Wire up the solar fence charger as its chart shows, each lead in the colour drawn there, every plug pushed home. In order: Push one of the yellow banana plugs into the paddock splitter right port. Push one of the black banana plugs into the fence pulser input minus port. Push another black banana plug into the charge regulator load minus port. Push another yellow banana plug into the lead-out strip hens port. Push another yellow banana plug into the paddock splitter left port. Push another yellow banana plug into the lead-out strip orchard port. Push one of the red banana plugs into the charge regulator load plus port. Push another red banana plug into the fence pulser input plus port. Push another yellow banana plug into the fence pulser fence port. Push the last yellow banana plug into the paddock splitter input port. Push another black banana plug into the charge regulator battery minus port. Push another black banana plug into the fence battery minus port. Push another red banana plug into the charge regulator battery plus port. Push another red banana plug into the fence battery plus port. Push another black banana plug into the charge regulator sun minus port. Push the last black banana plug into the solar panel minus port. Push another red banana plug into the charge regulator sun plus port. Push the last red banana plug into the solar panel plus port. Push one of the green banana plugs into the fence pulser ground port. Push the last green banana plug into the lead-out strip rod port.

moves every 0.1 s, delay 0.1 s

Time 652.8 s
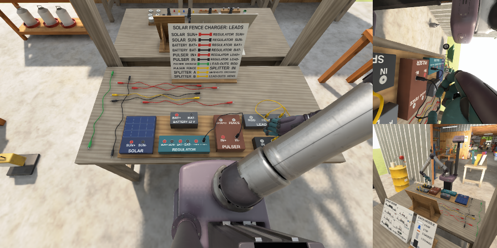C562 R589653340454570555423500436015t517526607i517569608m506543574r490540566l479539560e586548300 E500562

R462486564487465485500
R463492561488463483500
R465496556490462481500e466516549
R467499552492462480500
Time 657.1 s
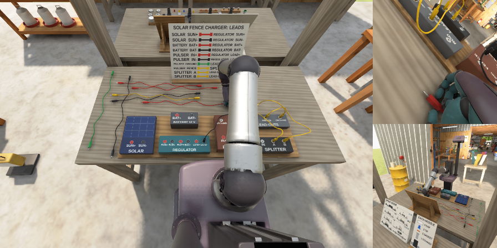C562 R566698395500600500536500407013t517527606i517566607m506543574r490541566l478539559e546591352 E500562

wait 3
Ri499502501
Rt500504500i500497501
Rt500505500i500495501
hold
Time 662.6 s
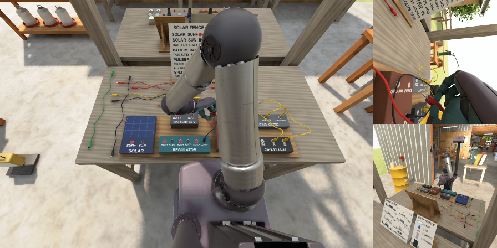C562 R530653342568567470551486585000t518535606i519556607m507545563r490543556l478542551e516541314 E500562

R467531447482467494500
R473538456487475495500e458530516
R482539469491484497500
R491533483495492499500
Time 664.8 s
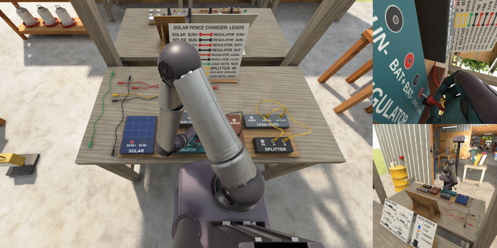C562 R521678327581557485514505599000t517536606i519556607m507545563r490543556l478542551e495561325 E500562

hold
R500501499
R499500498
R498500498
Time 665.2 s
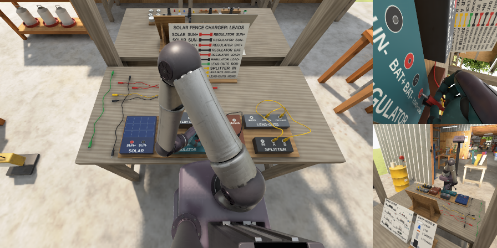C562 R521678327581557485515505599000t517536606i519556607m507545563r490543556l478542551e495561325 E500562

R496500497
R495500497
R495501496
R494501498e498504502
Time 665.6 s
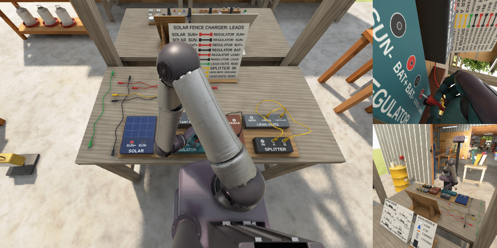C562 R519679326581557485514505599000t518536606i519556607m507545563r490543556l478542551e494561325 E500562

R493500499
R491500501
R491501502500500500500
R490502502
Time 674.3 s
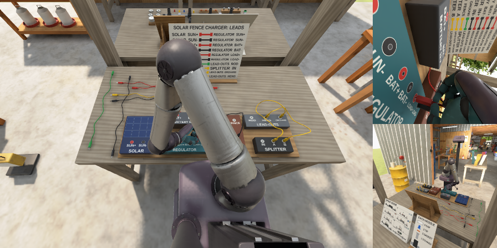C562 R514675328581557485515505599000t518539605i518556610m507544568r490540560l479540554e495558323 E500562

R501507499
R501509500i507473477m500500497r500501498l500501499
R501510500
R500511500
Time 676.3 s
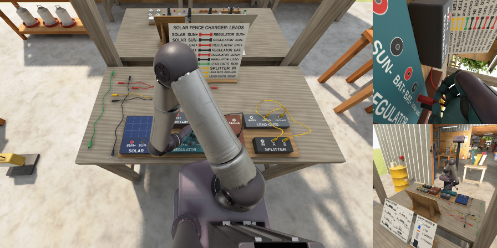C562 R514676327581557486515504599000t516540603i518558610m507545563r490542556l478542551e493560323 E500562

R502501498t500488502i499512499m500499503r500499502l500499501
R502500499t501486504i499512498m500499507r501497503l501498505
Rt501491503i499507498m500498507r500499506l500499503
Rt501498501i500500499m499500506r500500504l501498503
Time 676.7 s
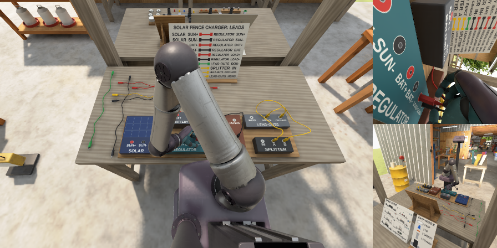C562 R515677326581557485515505599016t517526606i517570609m507543569r490540560l478540554e493560323 E500562

Ri500497499m499500505r500500503l501498503
Rr500500502
Rm500500503r500500502
Rr500500502l500500502
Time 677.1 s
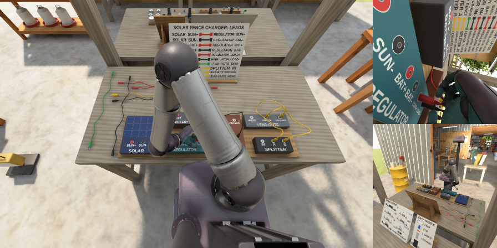C562 R515677326581557485515505599014t517527606i517568608m506543573r490540564l479538557e494560323 E500562

Rr500500502
R502500499
Rm500501501l500501501
hold
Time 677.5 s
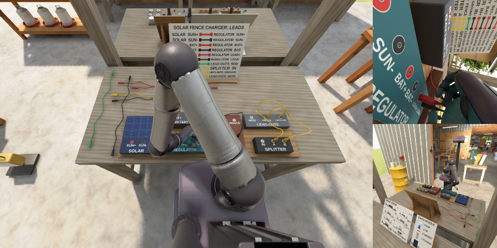C562 R515677326581557485515505599014t517527606i517568608m506543574r490540566l479539559e493560323 E500562

R502500500
hold
hold
hold
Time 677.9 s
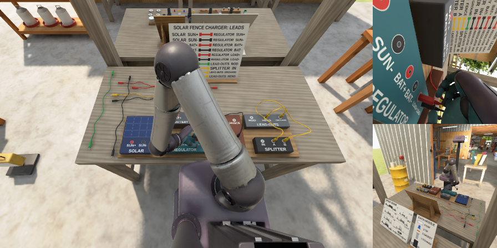C562 R515677327581557485515505599014t517527606i517568608m506544574r490540566l479539560e494560323 E500562

hold
hold
R495495499
R490488500i500499500
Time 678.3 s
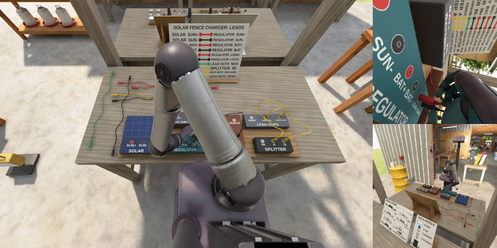C562 R515676327581557485515505599014t517527606i517568608m506544574r490540566l479539560e494559323 E500562

R487476500e511482490
R488464500500500501500e520472485
R493449503501500504500e537455474
R501439510502501509500m500500499e552444462
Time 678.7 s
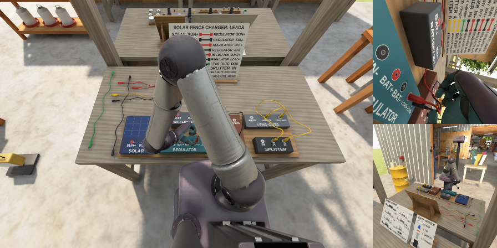C562 R510666327580558485515505599014t517527606i517567608m506544575r490540566l479539560e500550318 E500562

R513447530503502514500e563446460
R524462551504502519500e565456464
R531479566505502524500
R534487573506502529500
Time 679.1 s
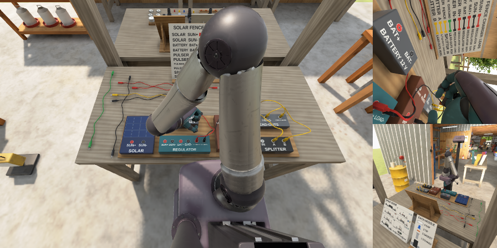C562 R515652342566574486516504599014t517527606i517567608m506544574r490540566l479539560e521534305 E500562

R535492574508502533500
R536495574508501535500
R536500573509501534500
R536506573508501532500
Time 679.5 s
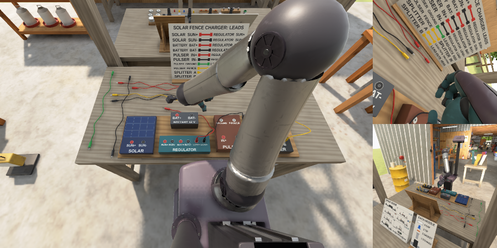C562 R526651367533594492517502598014t517527606i517567608m506544574r490540566l479539560e535530299 E500562

R534517569507501527500
R530527562506501522500e525522543
R521533542504500516500
R512533522503500511500
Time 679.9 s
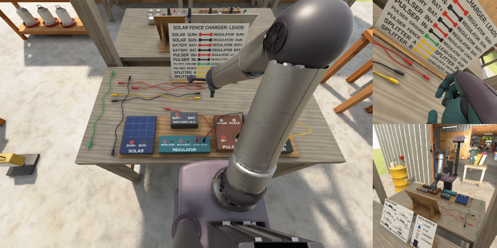C562 R535659388507600498518500598014t517527606i517567608m506544574r490540566l479539560e543536310 E500562

R504526507
R500518501501500504500
R500510500
hold
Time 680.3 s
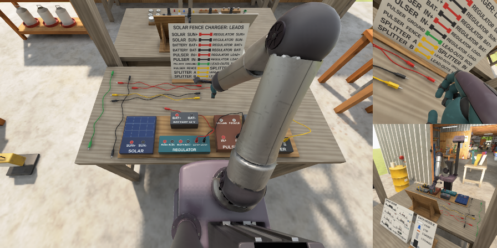C562 R536666391501600500518500598014t517527606i517567608m506544574r490540566l479539560e547540316 E500562

hold
hold
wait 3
R499499498
hold
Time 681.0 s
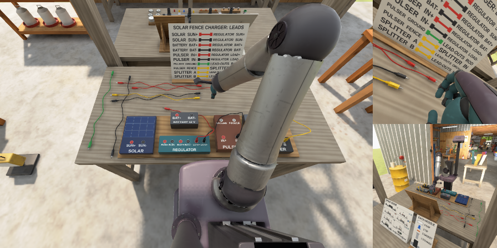C562 R536666391500600500518500598014t517527606i517567608m506544574r490540566l479539560e548540317 E500562

hold
hold
hold
B500503500
B500511500
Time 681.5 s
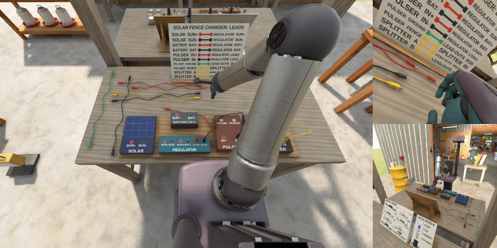C562 R535666390500600500518500598014t517527606i517567608m506544574r490540566l479539560e547540317 E500562

B500524500
B500537500
B500547499
B499555499
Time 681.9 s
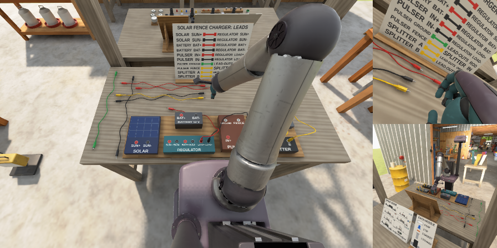C562 R535666390500600500518500598014t517527606i517567608m506544574r490540566l479539560e544540317 E500562

B499561499
B500564500
B500564500
B500562499
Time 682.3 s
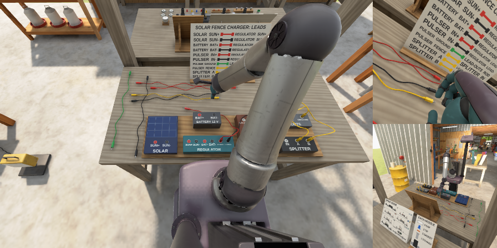C562 R535666390500600500518500598014t517527606i517567608m506544574r490540566l479539560e544540317 E500562

B500558499
R502499499 B500551499
B499541500
B499530500
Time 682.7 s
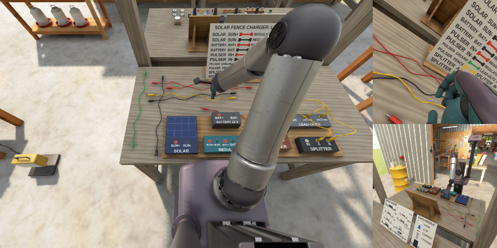C562 R536666390500600500518500598014t517527606i517567608m506544574r490540566l479539560e547540316 E500562

B500518500
hold
hold
hold
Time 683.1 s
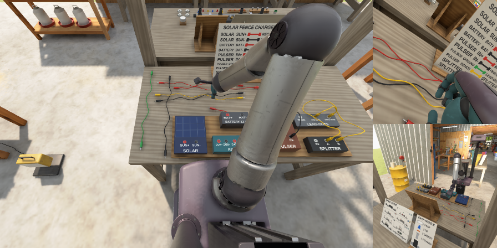C562 R536666390500600500518500598014t517527606i517567608m506544574r490540566l479539560e549540316 E500562

hold
hold
hold
hold
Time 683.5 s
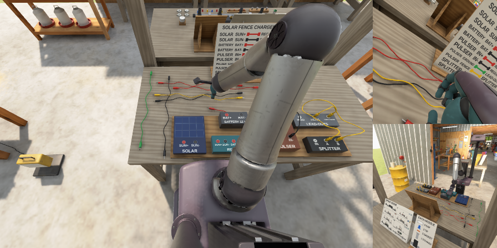C562 R535666390500600500518500598014t517527606i517567608m506544574r490540566l479539560e548540317 E500562

hold
R502504498t500501500i500499500
R503511496500501500500t501505499i501495498m500500499r500500499l500500499
R505522493500502500500t500502500i500497499m500499500r500501500l501500500
R507531492500503500500t501506498i501494498m500500498r500501498l501500498
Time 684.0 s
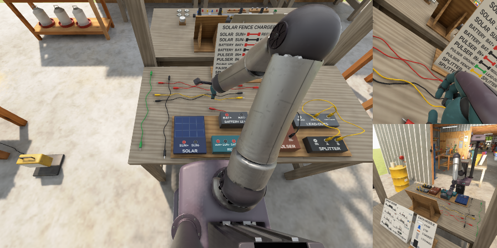C562 R536668390500600500518500598009t517530606i518564607m506544573r490540565l478539559e550542319 E500562

R508538490500504500500t500499501i500501501m500500501r500500501l500500501
R508541490501504501500l500500501
R507543490501505501500
R507543491e522538527
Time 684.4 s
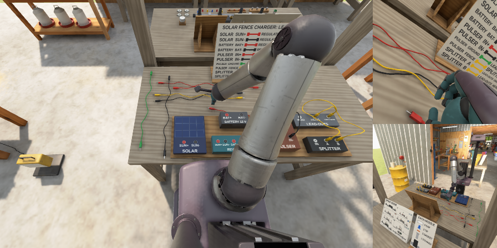C562 R538681387500600500523500597009t518530606i518564607m506543574r490540566l479539560e560553327 E500562

R505541493500503500500
R503537495500502500500
R502528497
R501518498
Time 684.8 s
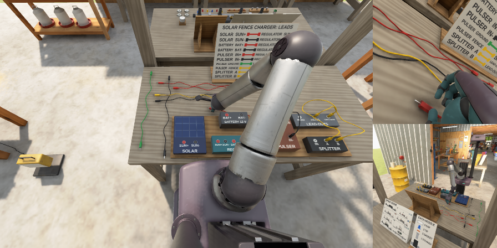C562 R540695385500600499526501597010t517529606i518564607m506543574r490540566l479539560e565564335 E500562

hold
R500503499
hold
Ri499501501
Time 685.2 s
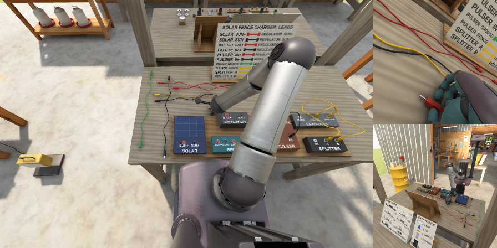C562 R540698385500600500526500596010t517529606i518564607m506543574r490540566l479539560e565566336 E500562

hold
hold
Rt500505500i500496501
hold
Ri500495500
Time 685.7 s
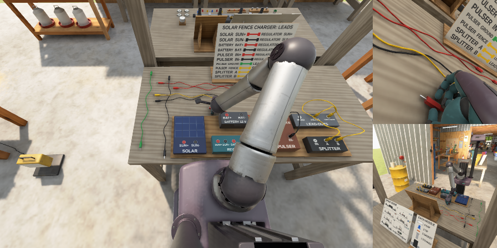C562 R540698385500600500526500596005t517532606i518562608m506543574r490540566l479539560e565566336 E500562

Rt500502500i500495500
hold
Rt501501498i501497498
Rt502511493i503489493m500500497r500500497l500500498
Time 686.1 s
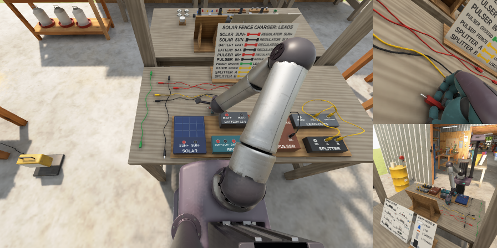C562 R540698385500600500526500596003t517534606i518559607m506543574r490540566l479539560e565566336 E500562

Rt503520487i504482487
R500496499t503522487i503481488m500500497r500500497l501500497
R500490499t503522487i503480488m500500497r500500497
R500481499m500500497r500500497l501501497
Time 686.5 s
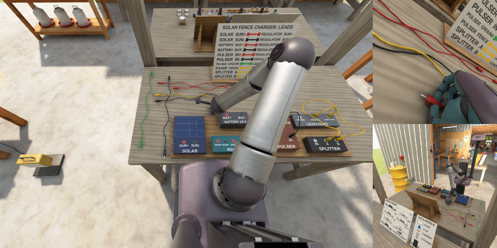C562 R540698385500600500526500596000t518536605i519557606m506544570r490540562l479539557e565566335 E500562

R501473499t503522486m500500497r500500497
R501470499m500500497r500500497l500500498
R501473499m500500497r500501497l500500498
R500481499
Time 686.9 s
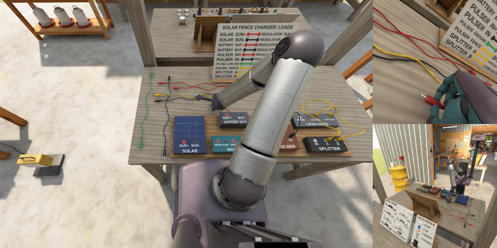C562 R540689385500600500526500596000t517536605i519556606m506544566r490540559l479540554e563558330 E500562

R500489500i505480486m500500497r500501498l500501498
hold
hold
Rm500501499r499501499l500501499
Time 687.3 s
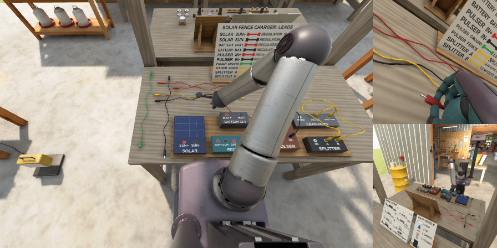C562 R540686385500600500526500596000t517536605i519556606m506544563r490542556l478541551e562555329 E500562

hold
R501498498
R504492497499498499500
R508483494497494498500e489481485
R516470490493488496500e476465472
R521459486490484494500
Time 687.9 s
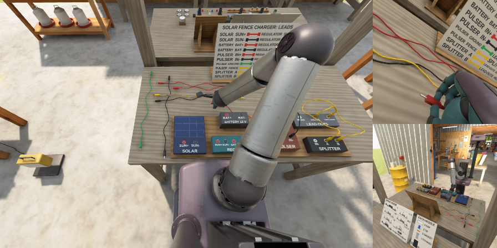C562 R542683384501600498523502597000t517536605i519556606m506545563r490542556l478542551e559550324 E500562

R520459487490483494500
R516465490492485494500
R514472492493485495500
R513474493494484494500e433491486
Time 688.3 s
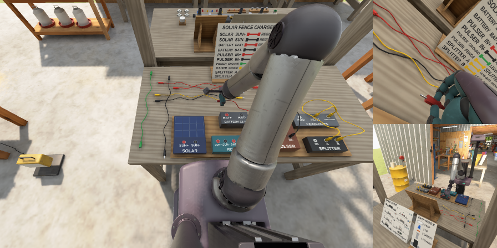C562 R549671379510599487505512599000t517536605i519556606m506545563r490542556l478542551e539538315 E500562

R517472490493480491500
R523469484492474487500
R529469480492468484500
R531471478493464483500
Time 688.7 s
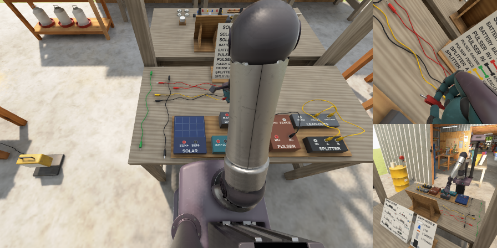C562 R555661376525596484481521596000t517536605i519556606m506545563r490542556l478542551e526535308 E500562

R530477477496464483500
R529482478500465485500
R527487480503468487500
R525491481505472490500
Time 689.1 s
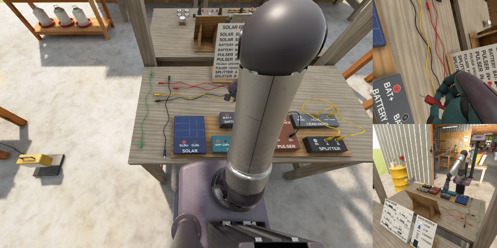C562 R565653369547588496448531580000t517536605i519556606m506545563r490542556l478542551e533530299 E500562

R522494483505475492500
R519496485506478494500e533495479
R518498485506479496500
R519499485507480497500
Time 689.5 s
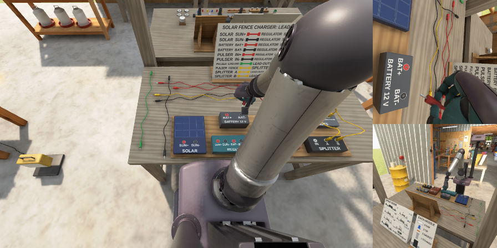C562 R573651364553583516430532564000t517536605i519556606m506545563r490542556l478542551e544528291 E500562

R521499484509479498500
R524500483511477500500
R530501480513473502500
R538502476516468504500
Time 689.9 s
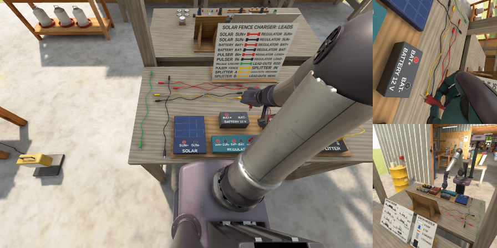C562 R580650360547580537416527548000t517536605i519556606m506545563r490542556l478542551e552528288 E500562

R546504472518465507500
R554508468519464510500
R559514464517466513500
R563522461515469514500
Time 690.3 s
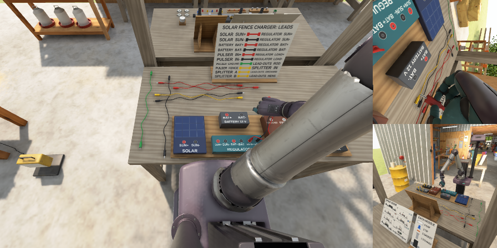C562 R594652352520571567402513515000t517536605i519556606m506545563r490542556l478542551e574537293 E500562

R557530463511474513500e582560506
R544537470507481510500e568558503
R527536481504489507500
R513530490
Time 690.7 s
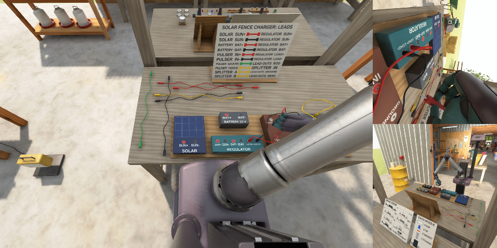C562 R610661341489562577401499487000t517536605i519556606m506545563r490542556l478542551e597556294 E500562

R504520496500498501500
hold
hold
hold
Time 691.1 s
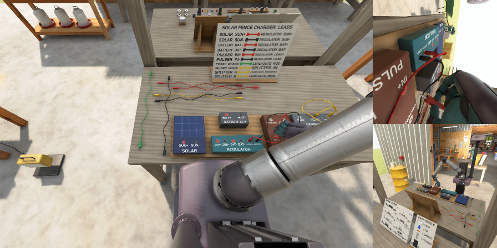C562 R612668339486562578401496484000t517536605i519556606m506545563r490542556l478542551e601561295 E500562

R499500500
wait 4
R498499499
hold
hold
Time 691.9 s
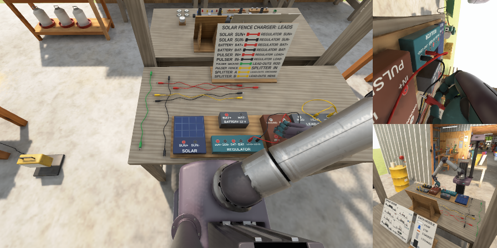C562 R612668340486562577401497485000t517536605i519556606m506545563r490542556l478542551e601560295 E500562

hold
R497506502
R495513504
R494517504
R495517503
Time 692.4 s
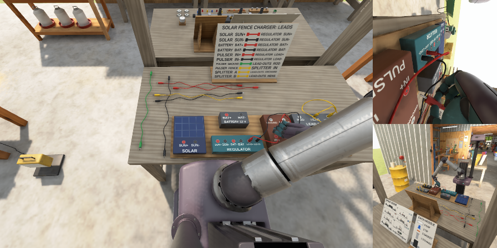C562 R611671341486562577401497485000t517536605i519556606m506545563r490542556l478542551e602563297 E500562

R497514501
R498510500
R499506499
R499503499
